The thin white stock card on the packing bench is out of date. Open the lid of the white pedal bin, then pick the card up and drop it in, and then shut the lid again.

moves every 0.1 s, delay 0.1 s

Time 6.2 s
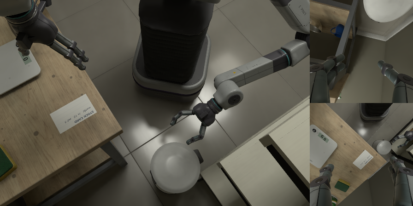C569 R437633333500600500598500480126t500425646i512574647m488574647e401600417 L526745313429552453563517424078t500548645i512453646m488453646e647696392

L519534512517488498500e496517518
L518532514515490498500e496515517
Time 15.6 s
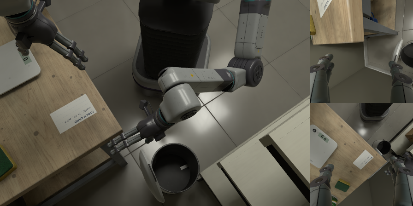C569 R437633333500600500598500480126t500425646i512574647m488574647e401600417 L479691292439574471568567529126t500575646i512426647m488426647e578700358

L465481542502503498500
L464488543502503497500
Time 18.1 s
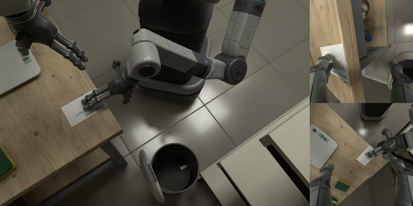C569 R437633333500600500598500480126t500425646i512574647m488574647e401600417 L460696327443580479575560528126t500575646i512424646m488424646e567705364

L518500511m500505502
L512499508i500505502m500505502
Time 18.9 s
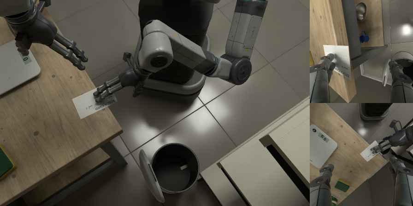C569 R437633333500600500598500480126t500425646i512574647m488574647e401600417 L468693332444580480575560528126t500575646i512429648m488429648e572707364

Li500497499m500497499
hold
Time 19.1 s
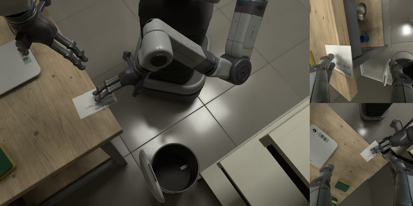C569 R437633333500600500598500480126t500425646i512574647m488574647e401600417 L468692332444580480575560528126t500575646i512427647m488427647e571707364

Lt500497500i500502500m500502500
L501497501499500502500t500492500i500508500m500509500
L500495500498500504500t500489500i500511500m500511500
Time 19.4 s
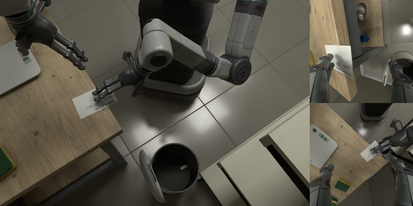C569 R437633333500600500598500480126t500425646i512574647m488574647e401600417 L468692332444580480575560528126t500573646i512428647m488428647e571707364

L499494500497501507500t500490499i500510499m500510499
L498494500497502509500t500492499i500510499m500510499
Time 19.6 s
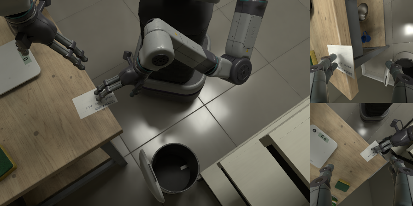C569 R437633333500600500598500480126t500425646i512574647m488574647e401600417 L467691332441578478573563527112t500565646i512436647m488436647e572707365

L497494500497502510500t500493500i500511500m500511500
L497493500497502511500t500494500i500512500m500512500
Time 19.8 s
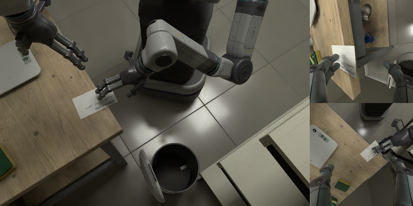C569 R437633333500600500598500480126t500425646i512574647m488574647e401600417 L466690332436573478569568524101t500561645i512442647m488442647e573709366

L497493500496502512500t500494500i500512500m500512500
L497494500496502512500t500493500i500512500m500512500
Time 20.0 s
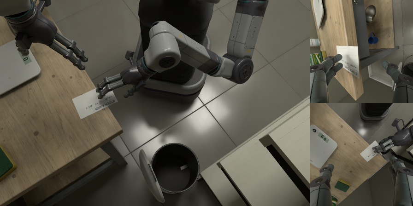C569 R437633333500600500598500480126t500425646i512574647m488574647e401600417 L465689331430568477564573522090t500557646i512449647m488449647e575711367

L496495500495503513500t500493500i500512500m500512500
L496496500496503513500t500492500i500512500m500512500
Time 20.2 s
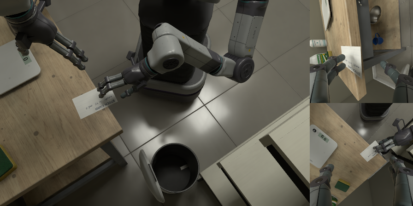C569 R437633333500600500598500480126t500425646i512574647m488574647e401600417 L464688331424561476558579519079t500553646i512456647m488456647e577713370

L497497500497502511500t500491500i500512500m500512500
L498498500497501508500t500491500i500512500m500512500
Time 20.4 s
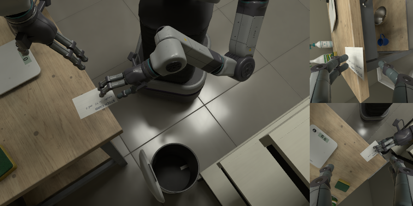C569 R437633333500600500598500480126t500425646i512574647m488574647e401600417 L463687331419553477551585515068t500548646i512463647m488463647e579716372

Lt500491500i500512500m500512500
Lt500490500i500512500m500512500
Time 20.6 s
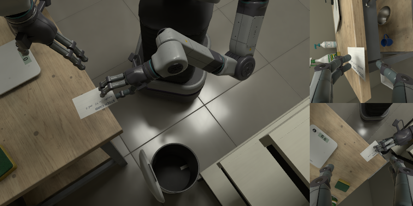C569 R437633333500600500598500480126t500425646i512574647m488574647e401600417 L462687331416549476547587513055t500543646i512470647m488470647e580718374

Lt500488500i500512500m500512500
Lt500488500i500505500m500505500
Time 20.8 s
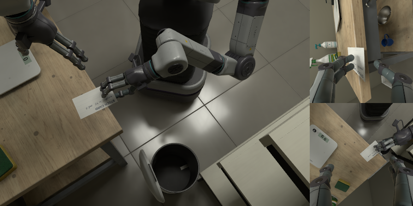C569 R437633333500600500598500480126t500425646i512574647m488574647e401600417 L462687331416549476547587513042t500537646i512477647m488477647e580718375

Lt500488500i500505500m500505500
Lt500487500
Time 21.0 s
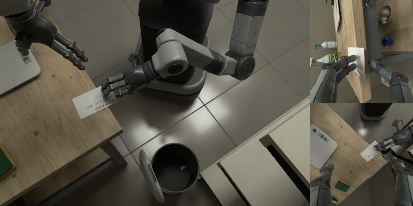C569 R437633333500600500598500480126t500425646i512574647m488574647e401600417 L462687331416549476547587513031t500529646i512481647m488481647e580718375

Lt500496499i500504499m500504499
Lt500487495i500512496m500512496
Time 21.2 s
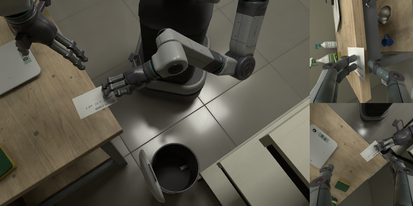C569 R437633333500600500598500480126t500425646i512574647m488574647e401600417 L462687331416549476547587513021t500522646i512483647m488483647e580718375

Lt500496500i500503500m500503500
Li500503501m500503501
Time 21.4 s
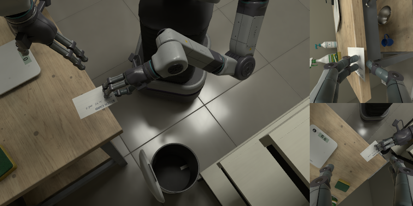C569 R437633333500600500598500480126t500425646i512574647m488574647e401600417 L462687331416549476547587513011t500517643i512489645m488489645e580718375

Lt500500502i500501502m500501502
Lt500497501i500504501m500504501
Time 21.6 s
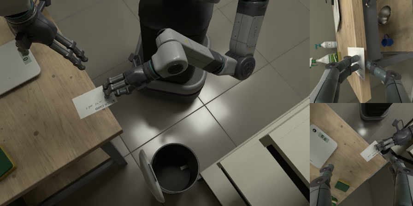C569 R437633333500600500598500480126t500425646i512574647m488574647e401600417 L462687331416549476547587513011t500517645i512488646m488489646e580718375

Lt500495500i500505500m500505500
Lt500495500i500506500m500506500
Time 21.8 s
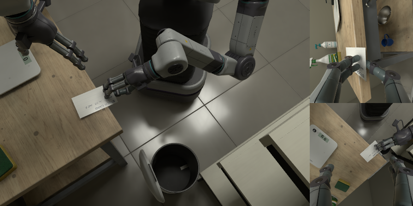C569 R437633333500600500598500480126t500425646i512574647m488574647e401600417 L462687331416549476547587513007t500515646i512491647m488491647e580718375

Lt500495500m500501500
Lt500492497i500507497m500507497
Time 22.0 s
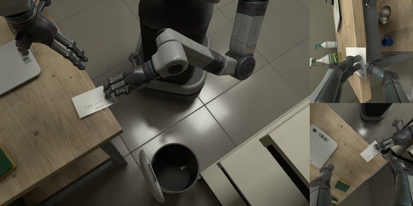C569 R437633333500600500598500480126t500425646i512574647m488574647e401600417 L462687331416549476547587513003t500513646i512493647m488492648e580718375

Lt500481489i500515491m500516491
Lt500472482i500524486m500525486
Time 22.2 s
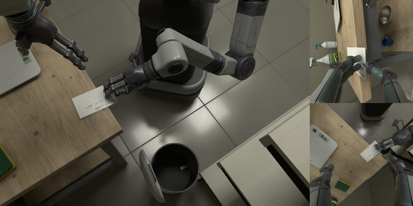C569 R437633333500600500598500480126t500425646i512574647m488574647e401600417 L462687331416549476547587513000t500510645i512493647m488493647e580718375

Li500524486m500524486
Lt500474483i500525486m500524486
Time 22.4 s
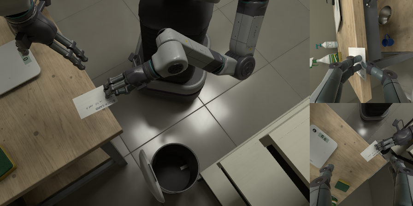C569 R437633333500600500598500480126t500425646i512574647m488574647e401600417 L462687331416548476546588513000t500509644i512494646m488494646e580718375

L502499501
L502495501
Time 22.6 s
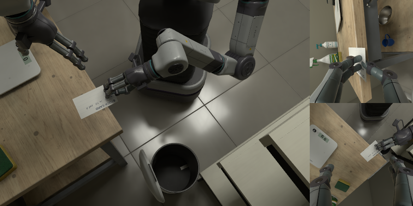C569 R437633333500600500598500480126t500425646i512574647m488574647e401600417 L462687331416548476546588513000t500509644i512494646m488494646e580718375

L502488501i500524486
L502477501
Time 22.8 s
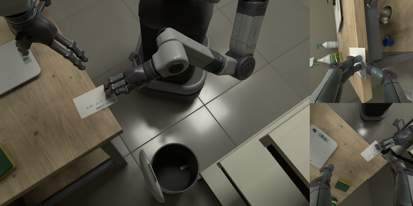C569 R437633333500600500598500480126t500425646i512574647m488574647e401600417 L463685331416548476546588513000t500508644i512495646m488495646e580718375

L502468502
L504463503
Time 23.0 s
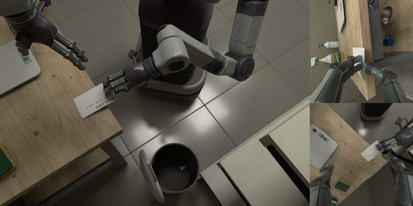C569 R437633333500600500598500480126t500425646i512574647m488574647e401600417 L463680331416548476546588513000t500508643i512495646m488495645e579716373

L505464503
L505470503t500477486
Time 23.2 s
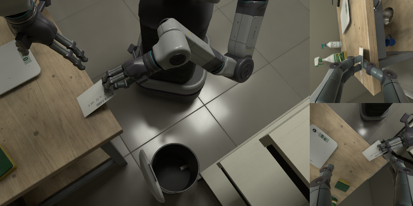C569 R437633333500600500598500480126t500425646i512574647m488574647e401600417 L463673331416549476547587513000t500507643i512495646m488496645e577713370

L503481503
L502490502
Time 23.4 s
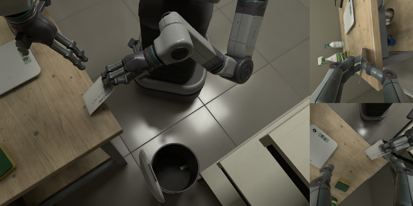C569 R437633333500600500598500480126t500425646i512574647m488574647e401600417 L464668332416549476547587513000t500506642i512496646m488496645e575710367

hold
hold
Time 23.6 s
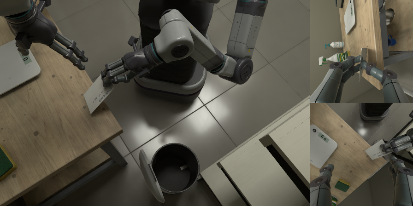C569 R437633333500600500598500480126t500425646i512574647m488574647e401600417 L464667332416549476547587513000t500506642i512496646m488496645e574709366

hold
L508495498501501500500
L516490494
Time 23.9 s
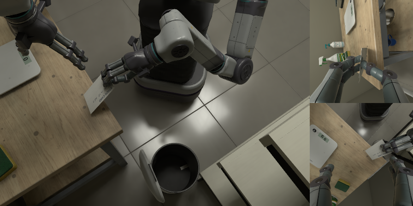C569 R437633333500600500598500480126t500425646i512574647m488574647e401600417 L464667332416549476547587513000t500506642i512496646m488496645e574709366

L530486488502501498500
L541485483503500497500t500478488i500524486m500523487
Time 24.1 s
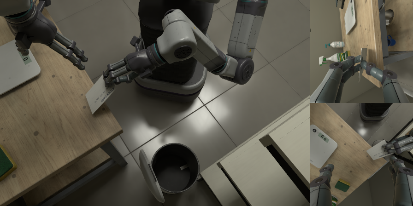C569 R437633333500600500598500480126t500425646i512574647m488574647e401600417 L467665331416549477547587514000t500506642i512496646m488496645e575709365

L548489480503500496500
L550497478503500495500
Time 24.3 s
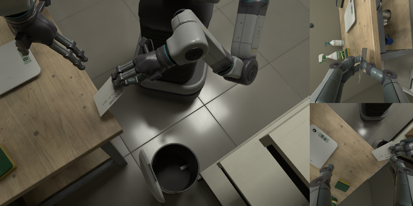C569 R437633333500600500598500480126t500425646i512574647m488574647e401600417 L475662327417551478549586515000t500506642i512496646m488496645e579707363

L549509478504500495500
L546520478504499495500
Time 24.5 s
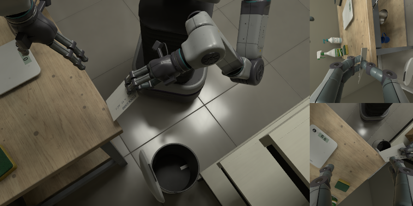C569 R437633333500600500598500480126t500425646i512574647m488574647e401600417 L485662323419554479552584517000t500506643i512496646m488496646e585705362

L541531480503499495500
L535538481502499495500e525513516
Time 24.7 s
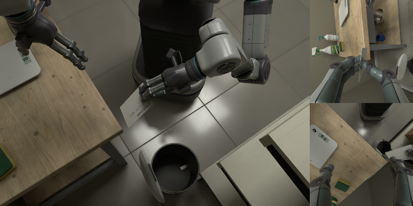C569 R437633333500600500598500480126t500425646i512574647m488574647e401600417 L494666318421558481554581520000t500506643i512496646m488496646e591706363

L530543484502498495500e522515519
L527547486502498495500e521515521
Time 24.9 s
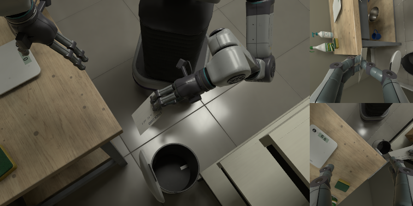C569 R437633333500600500598500480126t500425646i512574647m488574647e401600417 L502673314423561481557579521000t500506643i512496646m488496646e597709366

L524548488502498496500e520514521
L522550489502498496500
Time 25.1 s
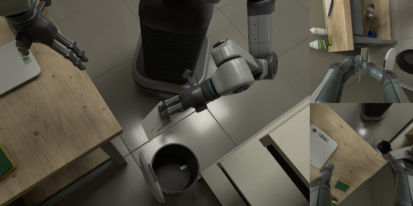C569 R437633333500600500598500480126t500425646i512574647m488574647e401600417 L507683311425564481559577523000t500506643i512496646m488496646e602712371

L520552490501497496500
L518552491501497496500
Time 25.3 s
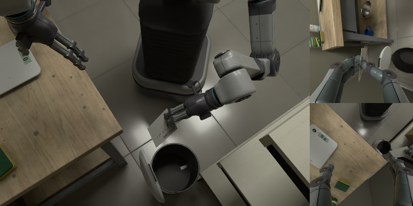C569 R437633333500600500598500480126t500425646i512574647m488574647e401600417 L512694309427566481561575525000t500506643i512496646m488496646e606715375

L516551492501497496500
L516552492501497496500
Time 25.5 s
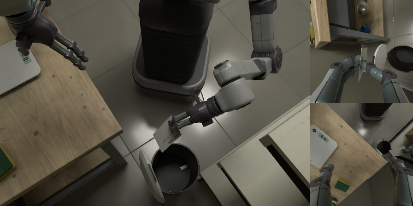C569 R437633333500600500598500480126t500425646i512574647m488574647e401600417 L516705306429568480562573527000t500506643i512496646m488496646e609717380

L515554493500497496500t500479488i500525485m500524486
L514552494500497496500
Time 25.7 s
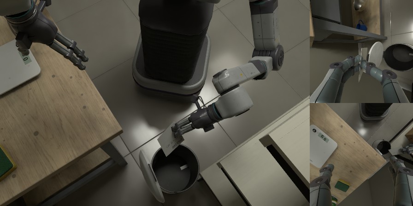C569 R437633333500600500598500480126t500425646i512574647m488574647e401600417 L519716304432570479564571529000t500506643i512496646m488496646e612719384

L514554494500497496500e502509517
L514553495500497496500
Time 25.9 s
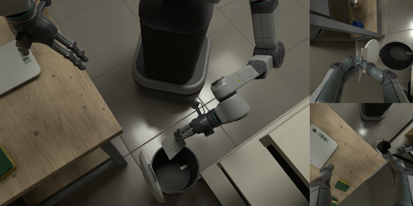C569 R437633333500600500598500480126t500425646i512574647m488574647e401600417 L522727303434572478565569530000t500506643i512496646m488496646e614721388

L513554496500497496500
L513553495500497496500
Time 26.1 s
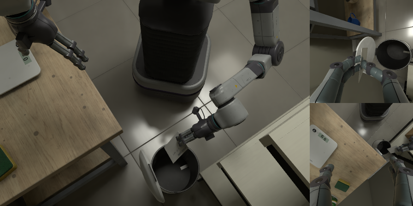C569 R437633333500600500598500480126t500425646i512574647m488574647e401600417 L524738302436574477566568532000t500506643i512496646m488496646e614723392

L511553495500496496500
L511554496500496496500
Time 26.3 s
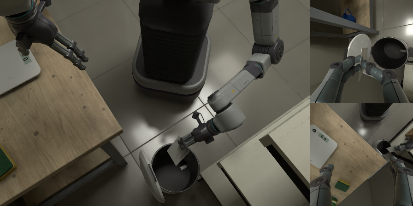C569 R437633333500600500598500480126t500425646i512574647m488574647e401600417 L527750301439575476568566533000t500506643i512496646m488496646e615724394

L510554496500497496500
L509554496500497497500
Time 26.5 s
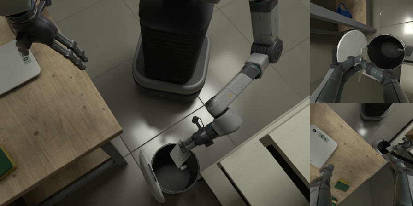C569 R437633333500600500598500480126t500425646i512574647m488574647e401600417 L529761299442577474569564535000t500506643i512496646m488496646e614725396

L507554496500497497500
L506555497500497497500
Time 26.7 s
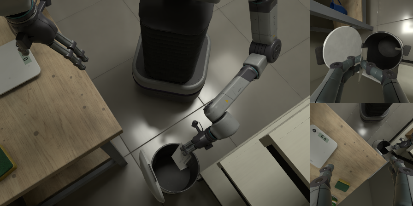C569 R437633333500600500598500480126t500425646i512574647m488574647e401600417 L531772298444578474569562537000t500506643i512496646m488496646e613726397

L503553496499498497500
L500549497499498498500
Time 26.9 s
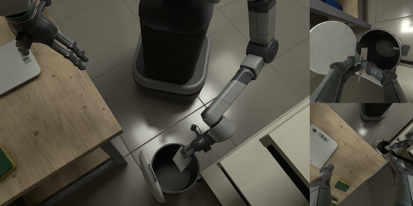C569 R437633333500600500598500480126t500425646i512574647m488574647e401600417 L533784297446580473570560538000t500506643i512496646m488496646e610727398

L498538497
L498524499
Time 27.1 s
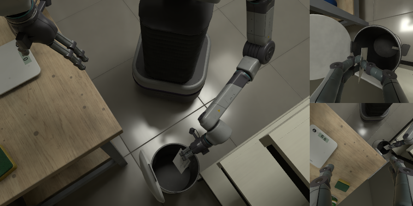C569 R437633333500600500598500480126t500425646i512574647m488574647e401600417 L533795297448580472570559539000t500506643i512496646m488496646e607728397

L498510500
Lt500480489i500525484m500524485
